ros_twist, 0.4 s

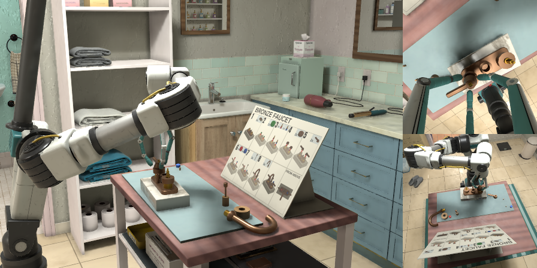R 448 -26 112, -2 0 -100, -90 -44 1, 41, tips 0 -27 200, 23 14 200, -23 13 200. Base. Camera -34 -1403 581, 41 88 -25, 91 -42 -1

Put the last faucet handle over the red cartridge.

twist: {linear: {x: 0.000, y: -0.001, z: 0.027}, angular: {x: 0.00, y: 0.00, z: 0.00}}
gripper: {position: 0.045}
thumb: {thumb_x: 0.000, thumb_y: -0.007, thumb_z: 0.000}
index: {index_x: 0.003, index_y: 0.001, index_z: 0.000}
middle: {middle_x: -0.005, middle_y: 0.002, middle_z: 0.000}
cmd_vel: {linear: {x: 0.000, y: 0.000}, angular: {z: 0.000}}
